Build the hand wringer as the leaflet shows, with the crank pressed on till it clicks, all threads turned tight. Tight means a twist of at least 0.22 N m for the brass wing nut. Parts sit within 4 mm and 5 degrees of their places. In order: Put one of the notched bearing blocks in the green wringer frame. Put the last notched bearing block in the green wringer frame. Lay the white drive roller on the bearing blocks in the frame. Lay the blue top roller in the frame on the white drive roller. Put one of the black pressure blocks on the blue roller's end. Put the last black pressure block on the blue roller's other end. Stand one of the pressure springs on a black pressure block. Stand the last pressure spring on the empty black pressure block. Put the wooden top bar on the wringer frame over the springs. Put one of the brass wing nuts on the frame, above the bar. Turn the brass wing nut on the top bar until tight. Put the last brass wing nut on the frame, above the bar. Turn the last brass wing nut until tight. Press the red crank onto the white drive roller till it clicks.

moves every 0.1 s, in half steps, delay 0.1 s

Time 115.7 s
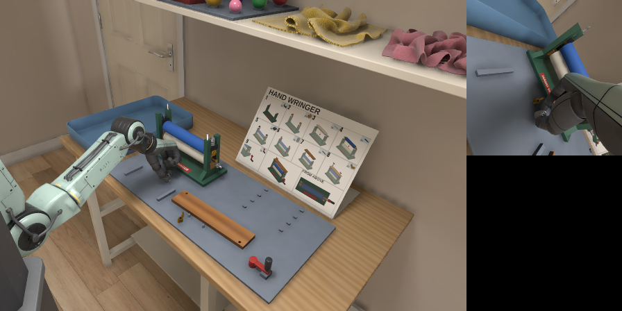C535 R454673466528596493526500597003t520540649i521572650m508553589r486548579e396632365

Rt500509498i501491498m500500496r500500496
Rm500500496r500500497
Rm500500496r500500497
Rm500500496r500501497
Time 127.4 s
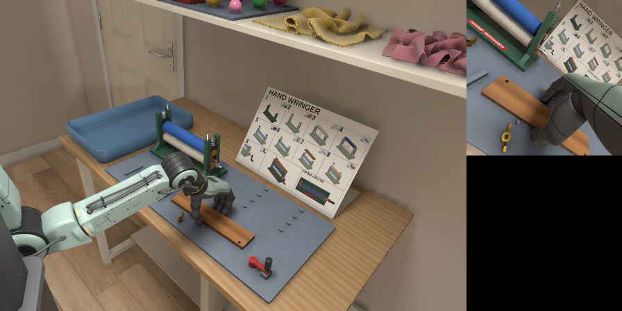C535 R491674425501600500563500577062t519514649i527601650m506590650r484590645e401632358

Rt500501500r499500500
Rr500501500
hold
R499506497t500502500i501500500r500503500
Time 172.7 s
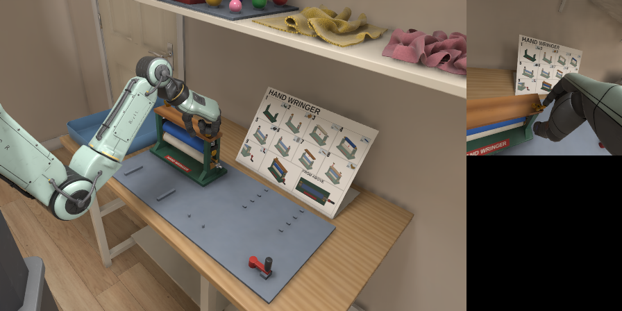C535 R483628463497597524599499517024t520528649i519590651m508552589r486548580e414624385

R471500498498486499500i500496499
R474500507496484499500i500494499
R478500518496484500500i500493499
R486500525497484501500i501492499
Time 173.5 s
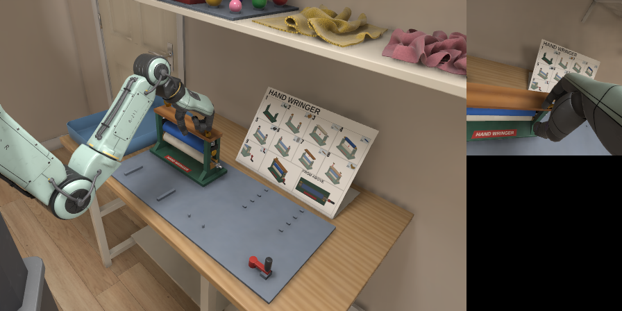C535 R477628468492598519592500539019t519527649i520580649m508552589r486548580e414624385

R533502504498484499500i499504501
R533500493498486499500i499506501
R528500483498486499500i498507501
R523500474496486499500i498507501
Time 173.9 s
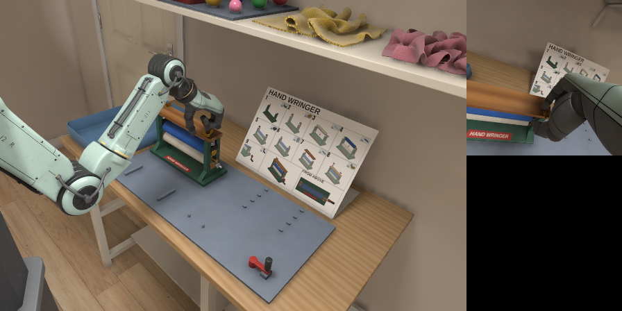C535 R483628468491598516587500550019t520528649i521580649m508552589r486548580e418622387

R514500469497486497500i498506501
R505500465499486497500i499504501
R493500467498486499500i499501500
R484500475498486499500i500498500
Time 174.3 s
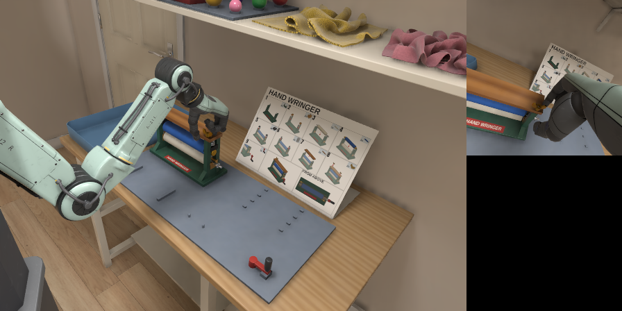C535 R485628462491599513581499559024t520528649i519590651m508552589r486548580e420623383

R486500486498492499500i500496499
Ri500494499
Ri500493499
Ri500493499
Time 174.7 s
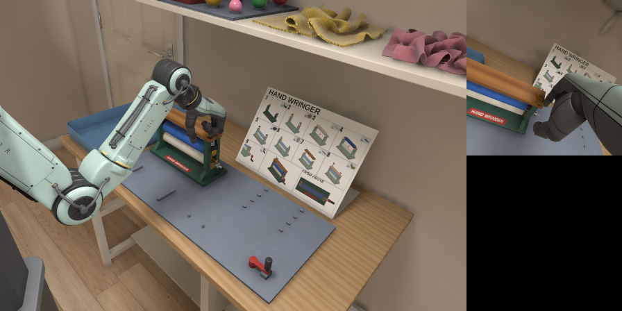C535 R483628459491599512578500563024t520527649i519589650m508552589r486548580e419624381

Ri500493499
Ri500493499
Ri500493499
hold
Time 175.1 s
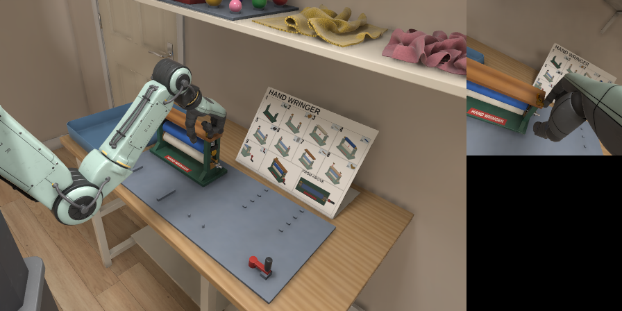C535 R483628459491599512578500563022t519527649i519586650m508552589r486548580e419624381

R496498499500498500500i500494499
R487498500500494500500
R477500500499488497500
R474500507497484497500i500495499
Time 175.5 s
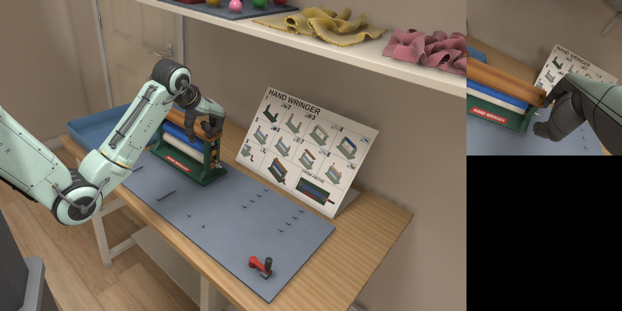C535 R482628459490599511576500564022t519527649i520585650m508552589r486548580e419624381

R477500515498484499500
R487500523498484499500
R496502528498484499500i499500500
R508502529499484497500i499502500
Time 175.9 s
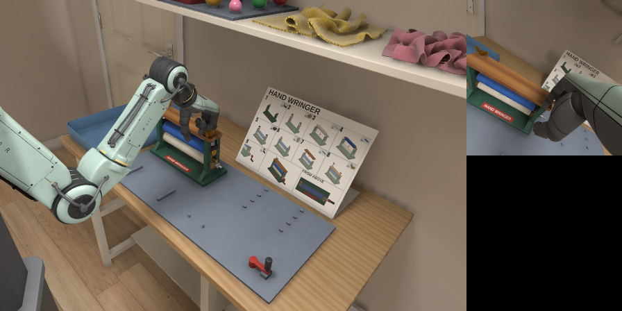C535 R478628462491599508567500574019t520527649i520579649m508552589r486548580e419624382

R519502524499484497500i499504501
R526500516499486497500i499506501
R531500508499486497500i498507501
R532502495498486499500i498507501
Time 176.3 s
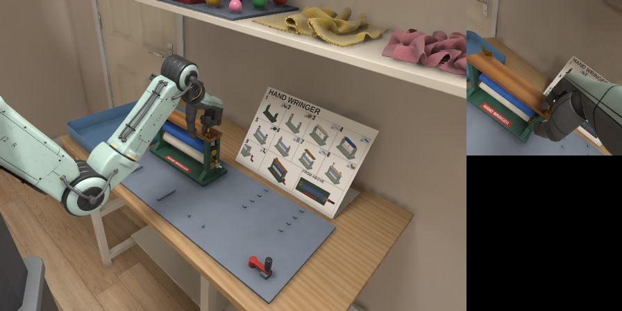C535 R481628467492599506559500581019t520528649i520579649m508552589r486548580e423621386

R531500486498486499500i498507501
R524500475499486497500
R516500470499486497500
R506498468499486497500
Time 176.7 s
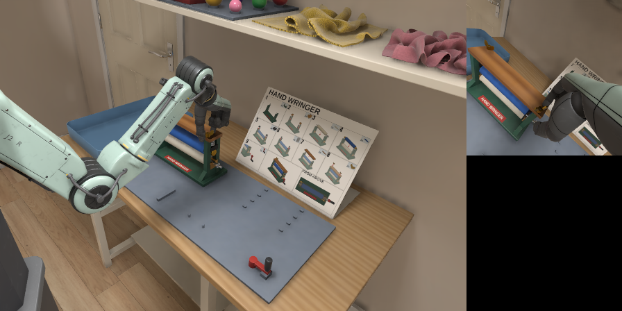C535 R487629464493600504548500588023t520528649i519588651m508552589r486548580e427620386

R494498470499486497500i500498500
R484500475499486497500i500496499
R477502483499486497500i500494499
R473500492498486499500i501492499
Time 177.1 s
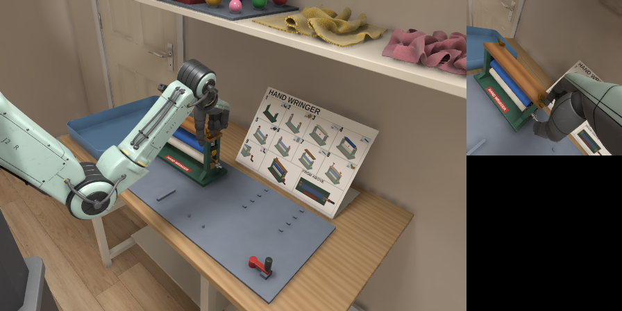C535 R486628458495600503538499592025t520527649i519591651m508552589r486548580e427621382

R471500504498484499500i501492499
R474502518498484499500i501493499
R481502527498484499500
R492500531500484500500
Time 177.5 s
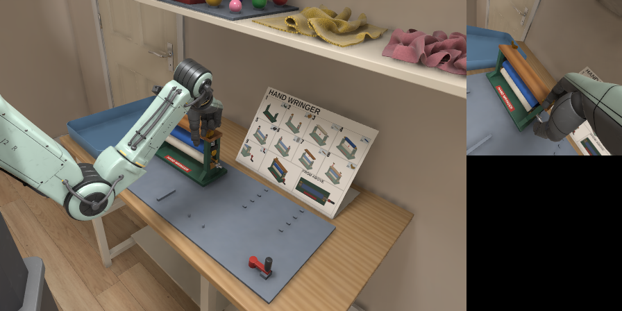C535 R482628459496600501528500596020t520527649i520581649m508552589r486548580e426621382

R504500529501484498500i499502501
R516502525501484498500i499503501
R525502520500484500500i499505501
R532500512499486497500i499506501
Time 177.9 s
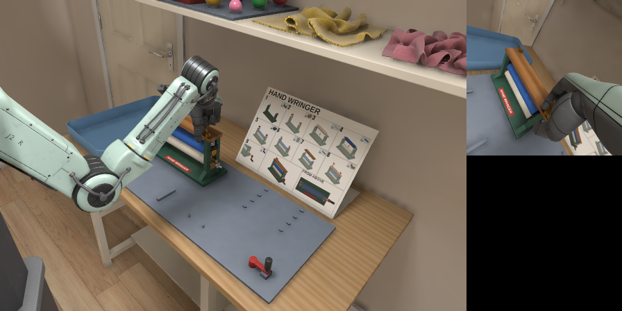C535 R483629465497600501516500599019t520528649i520579649m508552589r486548580e429619386

R533500502499486497500i498507501
R532500489501486498500i498506501
R527498478501486498500i498504500
R517500472501486498500i499501500
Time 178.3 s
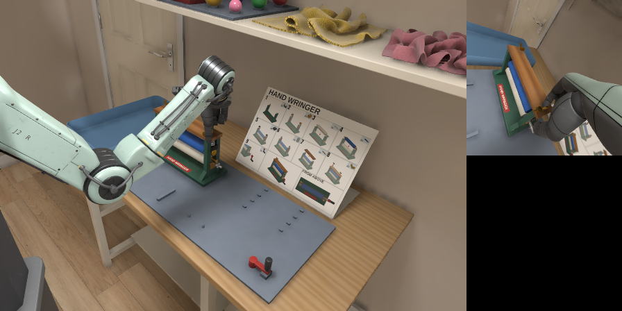C535 R489629464498600500504500600023t520528649i519587651m508552589r486548580e435615388

R507500471501486498500i500498499
R496500471501486498500i500496499
R486500474498486499500i500494499
R479500481498486499500i500492499
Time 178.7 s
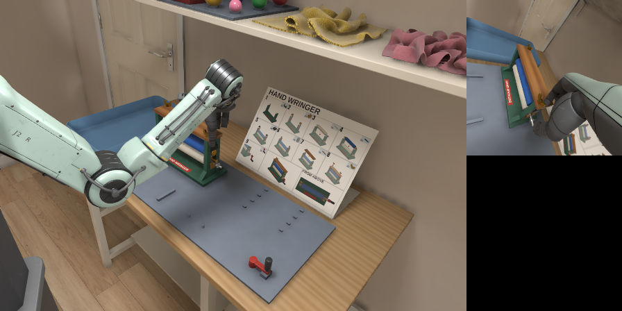C535 R491629459500600501494499600025t520527649i519591650m508552589r486548580e437615386

R471500491500486500500i501492499
R470502499i500493499
R477502504i500494500
R483502504
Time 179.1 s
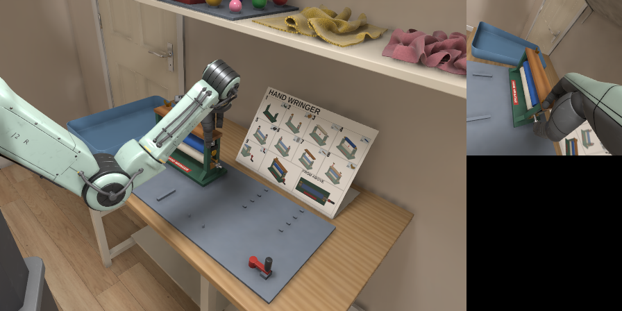C535 R487628457500600501487499599020t520527649i520581649m508552589r486548580e436616385

Ri499502501
hold
Ri499505500
Rt500501500i500501501
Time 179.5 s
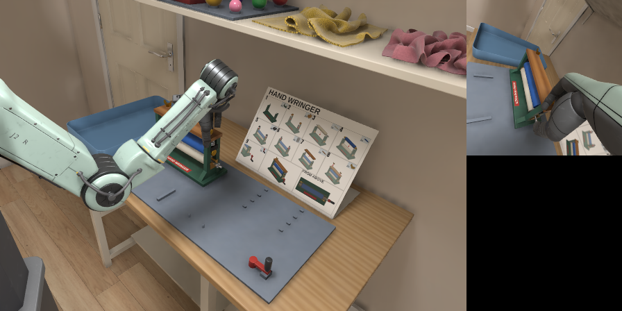C535 R486628457500600501487499599018t520528649i520579649m508552589r486548580e435616385

R495492502t500505500i500498501
R494480504t500508500
R499478515498500506500t500510500i501495500
R505484526498502510500t500505499i501493498r500500499
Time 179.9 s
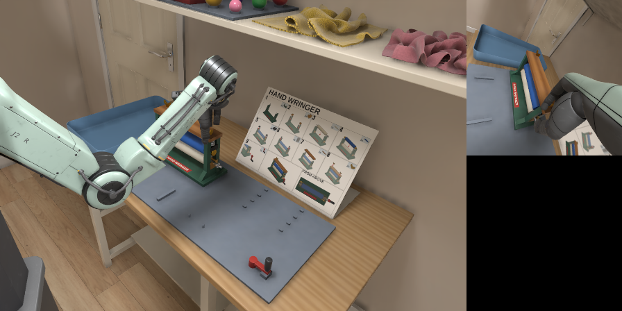C535 R485626458499600500486500599012t520533649i521577650m508552589r486548580e436615385

R509492533499502515500t501518494i503479493m500500497r500500497
R512498537498504516500t499500500i500499500m500501500r501500500
R510504536498504516500t500501500i500501500r500500501
R508506531499502515500t502514495i502489495m500500499r500500499
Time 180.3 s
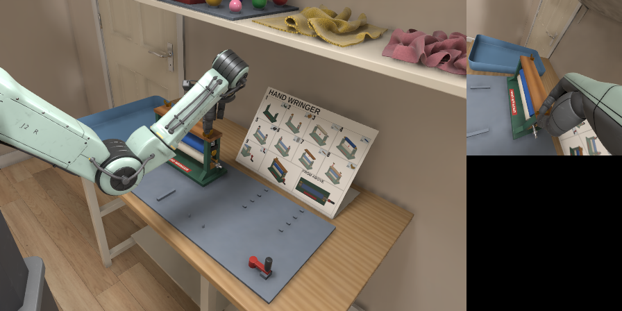C535 R487624464489599499488500599000t520545646i523563647m508552588r487548578e441610391

R504512518499502508500t500497502i499505502m500500501r500500501
R502516507t500503499i500499500m500499500r500500499
R500518500t500497502i499504502m500500496r500500496
R498516499t500495502i499506502m500500501r500500501
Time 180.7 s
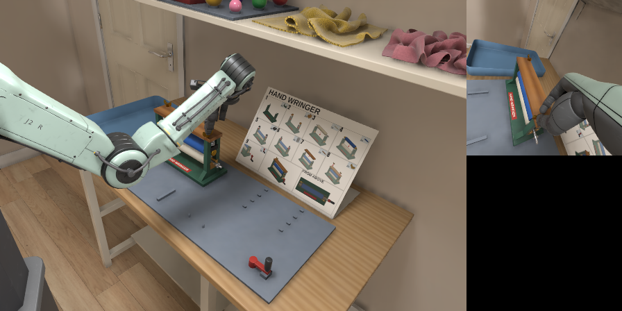C535 R487627469482598498489500599000t520545647i522567648m508552589r487548579e444607393

R498510499
Rt500495501m500500503
Rt500497500
Rt500499500
hold
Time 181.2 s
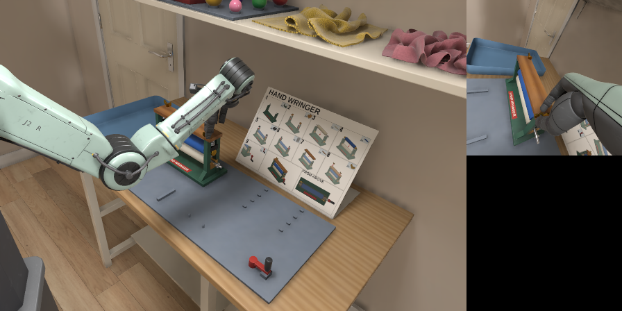C535 R487629469482598498490500599005t520538649i521573650m508553590r487548580e443608392

R500500500500502500500t500501500
R501500498500516500500
R501498498500532500500
R499498497500538500500
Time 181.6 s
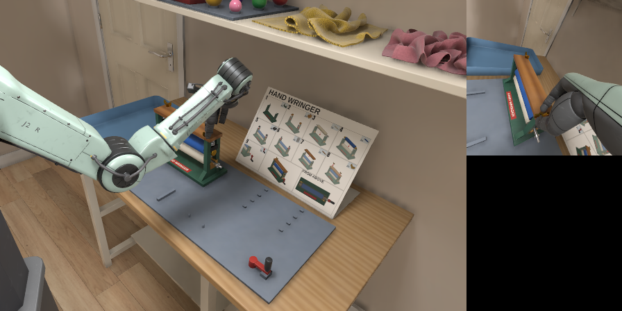C535 R488629469482598500498500600005t520539649i521573650m508553590r487548580e442609392

R499500497500538500500
R498502499500536500500
R500500500501536498500
R501500498501538498500
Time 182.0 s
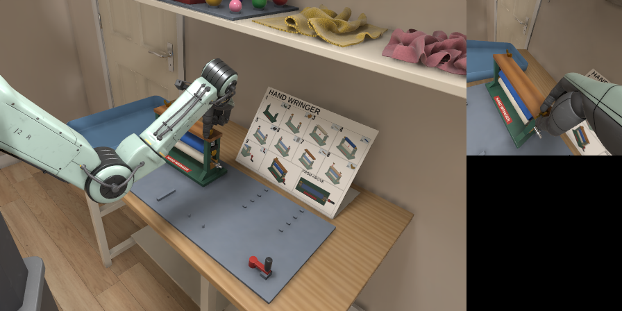C535 R487629468483598505527500596005t519539649i521573650m508553590r487548580e436614389

R498500499500538500500
R496500499500538500500
R498502499500538500500
R498502499498538499500t504502500i500499499
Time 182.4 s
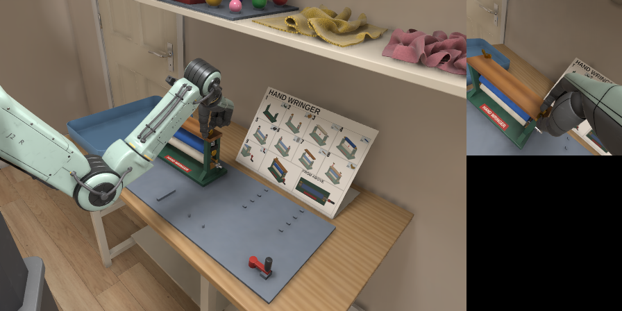C535 R487629468485598510553500584006t517538649i521574651m508553590r487548580e430618386

R498502499498538499500
R498500499500538500500t505503500
R498500499500538500500t506503500
R498500499498538499500
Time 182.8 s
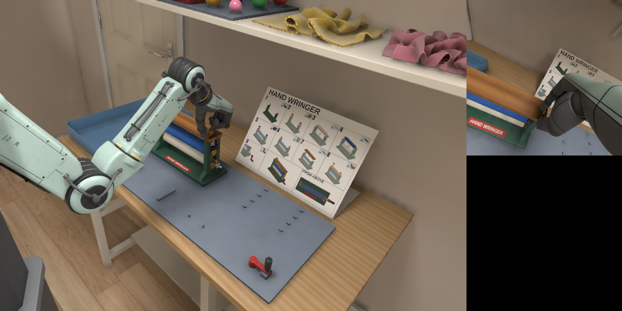C535 R487629468488598514575500566006t516538649i521574650m508553590r487548580e424621386

R498500499498538499500t507503499
R498500499501538498500i499498499
R498500499501538498500t508503499
R498500499498538499500t509504500i499497500
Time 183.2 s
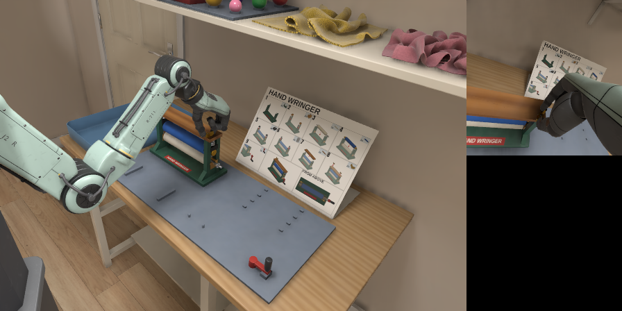C535 R487629468493598517591500542006t516538648i521574650m508553590r487548580e420622387

R497500501498540499500t505507499i500494499m500500499r500500499
R497500501500540500500t505515496i502486496m500500496r500500497
R498500499500538500500t506521494i503480493r500500496
R498500499498538499500t507515496i502485495m500500496
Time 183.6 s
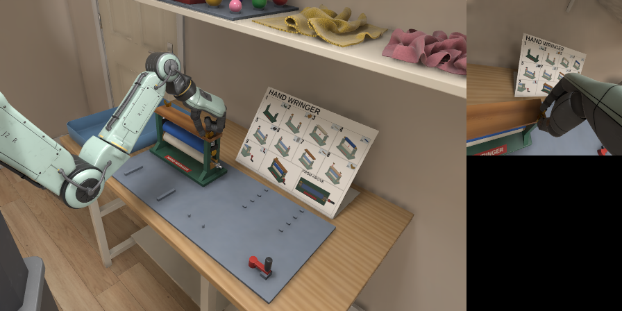C535 R487629468498598518599500514004t514540648i522573650m508553587r487548578e418621390

R498500499498538499500t507509498i500491497m500500496r500500496
R497500497500524500500t509504500i500496499m500500496
Rt509503500m500500496r500500497
Rt509501500i499498499m500500496r500501497
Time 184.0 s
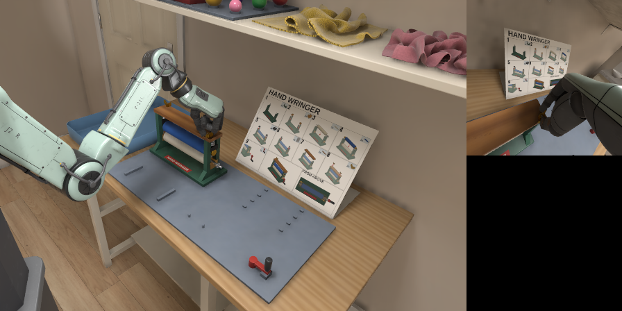C535 R487629468502598518600500494001t510542647i523571650m508553582r487548573e417620394

Rt509501501i499498499m500500498r500501498
R499500497497500501500t509500501i499499499m500500501r500501500
R499500497497488501500t509497501i498502500m500500503r500500502
R499500497500474500500t509491501i498507500m500501504r500499506
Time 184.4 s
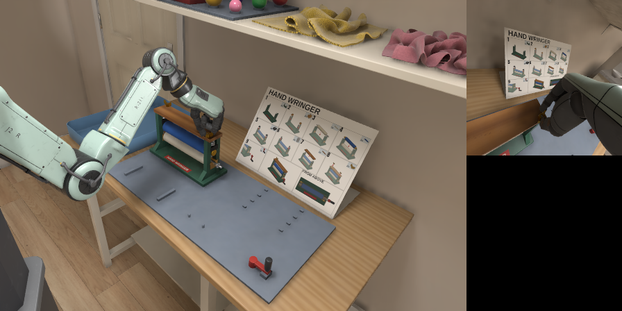C535 R487629468501599517600500496001t510542647i523572650m508553581r487550572e417620395

R499498497500466500500t508487501i497511500m500501505r500499507
R501494496500466500500t508488502i498512501m500501505r500499506
R503478497500476500500t506492501i498509500m500500503r500500503
R507460492498486499500t502497500i499504500m500500502
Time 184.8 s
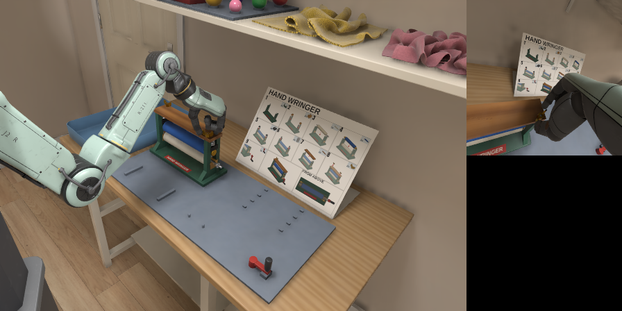C535 R487628468497599516598500519020t519529649i520583650m508554587r487548579e418621391

R521454474490488492500t499500500i499500500m500499502
R533464453480486486500t499501500i500499500
R539478438476484485500
R535496430476482485500i500499500m500500501
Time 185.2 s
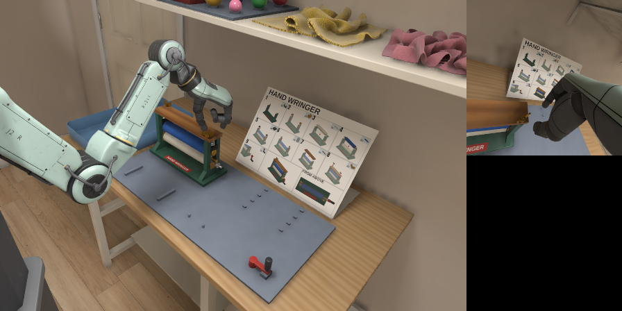C535 R492620462501600509596496528022t520528649i520585650m508553589r487548580e422619392

R528520425477482483500
R523536423477480483500
R521548422477480483500
R521552420476482485500
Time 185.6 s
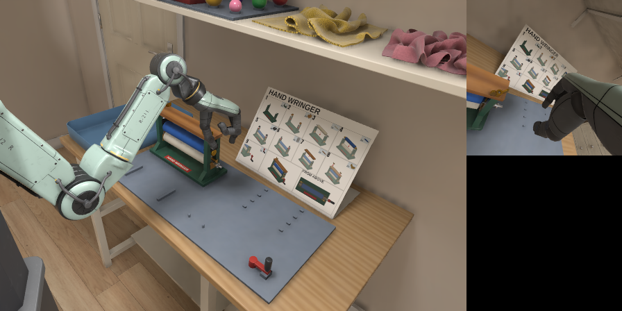C535 R499623445514599492590491542021t520528649i520584650m508553589r487548580e420623384

R521556420478486485500
R525556422478488485500
R527556423477488487500
R526556424479490488500
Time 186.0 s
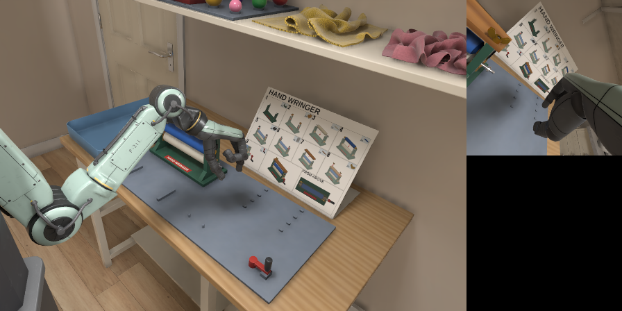C535 R506637424528593476582490556021t520528649i520584650m508553589r487548580e412629371

R527556423479490488500
R527556423477490487500
R527556423478490485500
R525558422478488485500
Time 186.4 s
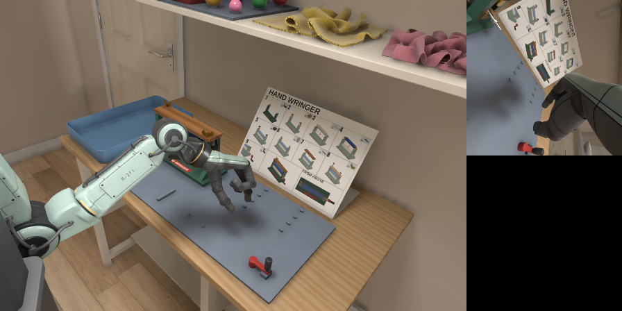C535 R512649407539585464577493564021t520528649i520584650m508553589r487548580e404631362

R525558422477488487500
R526554426479490488500
R521544439485492490500
R514530458488494491500
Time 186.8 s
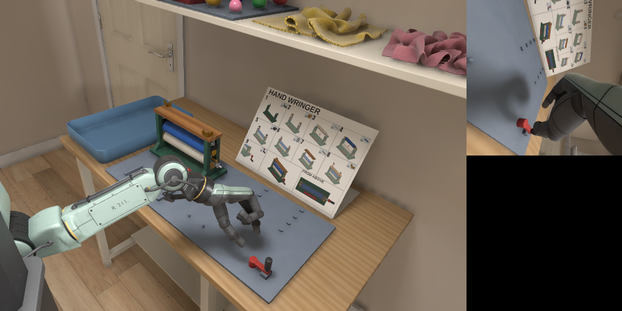C535 R518659391548575455571496570021t520528649i520584650m508553589r487548580e396632355

R508516479
R502504494
hold
hold
R505518498
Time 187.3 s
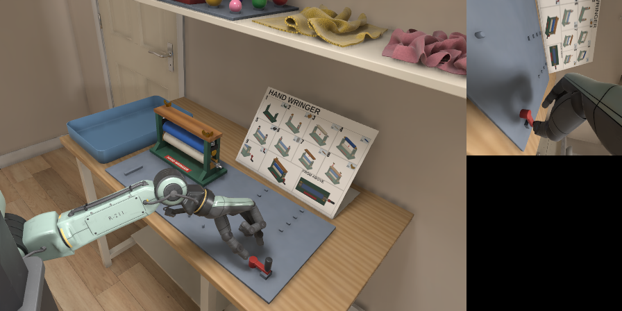C535 R520663386552571453569497572021t520528649i520584650m508553589r487548580e394633354

R508536495498500499500
R509538493
R507530494
R504526495
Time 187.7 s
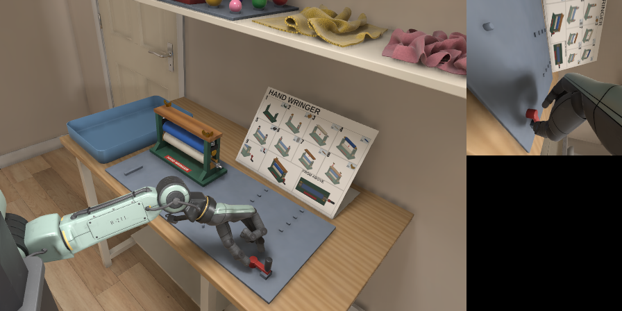C535 R521669385553570452569498572021t520528649i520584650m508553589r487548580e394633354

R503522497
R501514498
R501504498
hold
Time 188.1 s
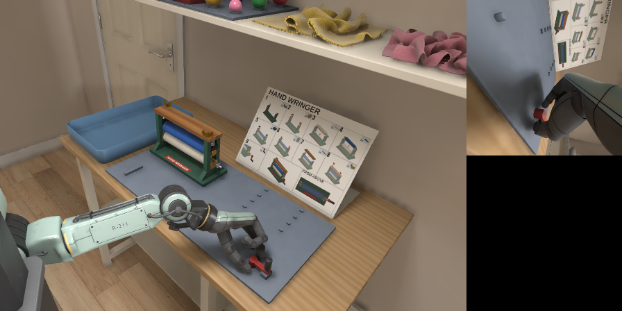C535 R522674384553570452569498572021t520528649i520584650m508553589r487548580e394633354

R500500500
Rt500502500i500498500
Rt500505500i501495500
Ri501494500
Rt500504500i501494500
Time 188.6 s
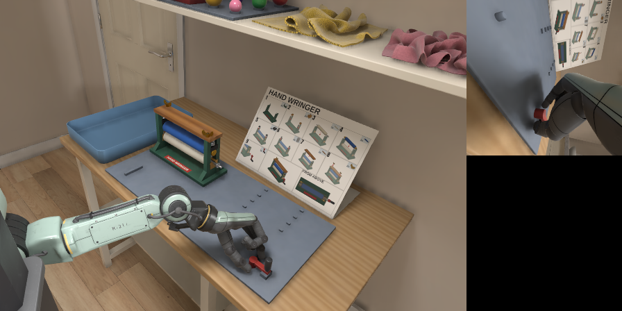C535 R522674384553570452569498572018t520530649i520583650m508553589r487548580e394633354

Rt499504500i500495500
Rt499504500i500495500
Rt500504500i501495500
Rt500504500i500495500
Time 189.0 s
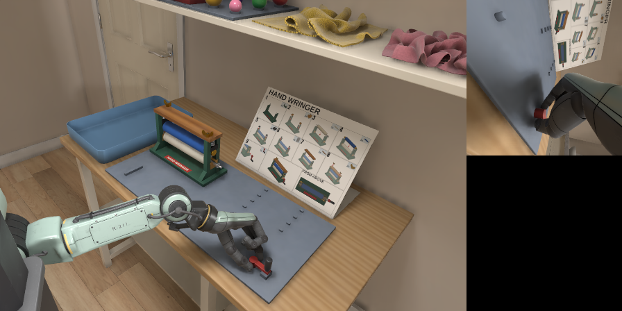C535 R522674384553570452569498572010t519535649i521576650m508553589r487548580e394633354

Rt500501500i500499500
Rt501513496i502486495m500500498r500500498
Rt503527490i505473489m500499496r500500496
Rt505536484i507465483
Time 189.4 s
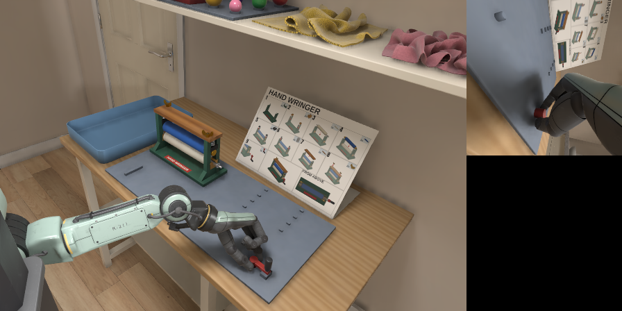C535 R522674384553570452569498572006t519537649i521573650m508553589r487548579e394633354

Ri506467484m500500496r500500496
Rt505529488i505472487m500500496r500500497
Rt505526490i505474488m500500496r500500497
Rt505527489i505473487m500500496r500500497
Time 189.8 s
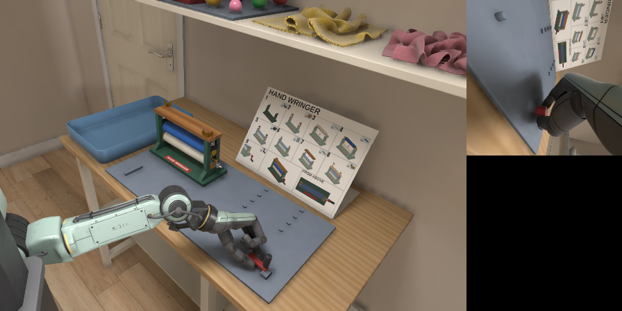C535 R522674384553570452569498572000t519543647i522568649m508553584r487548574e394633354

Rt505528488i505472487m500500496r500501497
R500496500t505529487m500500496r500501497
R500474504503500503500t505530487i505471486m500500497r500501497
R500454513506500507500i505470485m500501497
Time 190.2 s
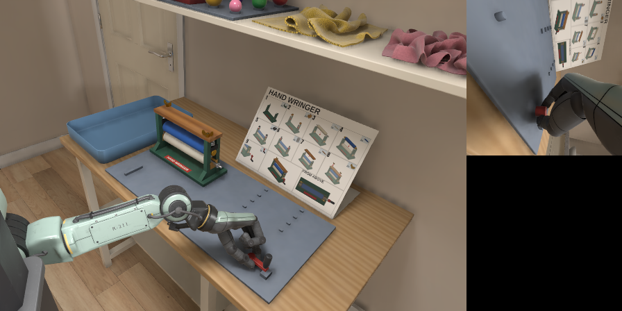C535 R522674384553570452569498572000t519543647i523569649m508553579r487549571e394633354

R494456532514500514500t506530487i504468484r500501498
R491472548522502521500t507530487m500501499r499502499
R492484555522502526500
R491490557524502526500
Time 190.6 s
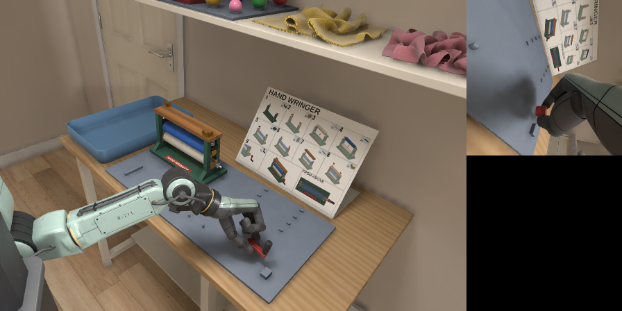C535 R521666390545580460570497572000t518543647i523568649m508554576r487551568e399632356

R491492557526502527500
R491492557526502527500
R491492557524502526500
R492492555525502524500
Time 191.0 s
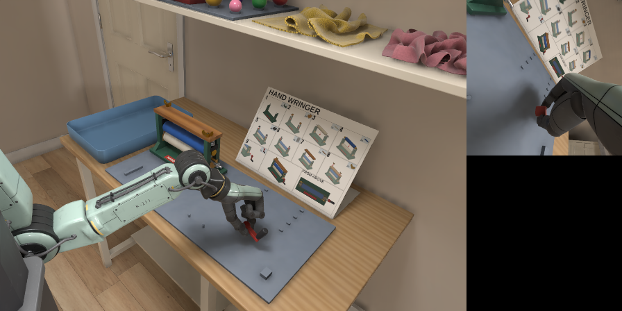C535 R518665404527593475571498570000t519543647i523568649m508554576r486552568e408631360

R492492555527502525500
R490494554526502527500
R490494554526502527500
R492494555527502525500t508531486i505469484
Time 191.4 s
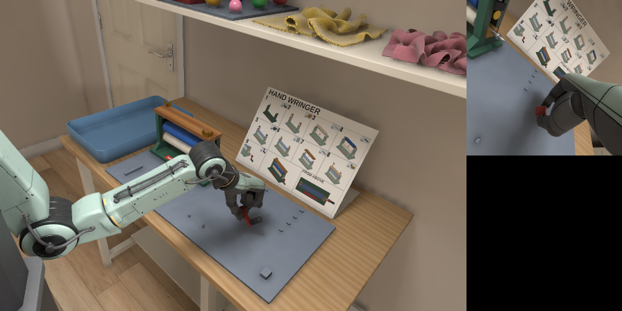C535 R515663417508600494573499569000t519543647i523568649m508554576r486552568e416629363

R492496555525502524500
R492496555525502524500
R492496555527502525500
R491496552526502527500
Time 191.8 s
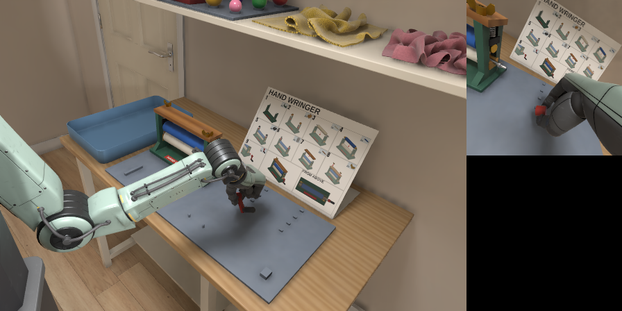C535 R513663428491599510574500568000t520543647i522569649m508554576r486552568e423626366

R491496552526502527500
R492498555525504524500
R490498554525504524500
R490498556525502524500
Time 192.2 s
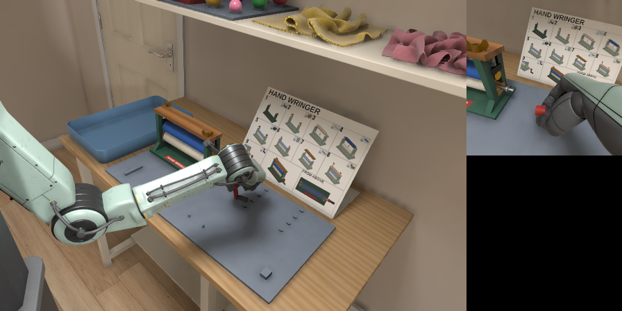C535 R510661443470590531575502566000t520543647i522569649m508554576r486552568e429624369

R488502555524502522500
R484508554521502519500
R480514546513502511500
R480516535507502505500
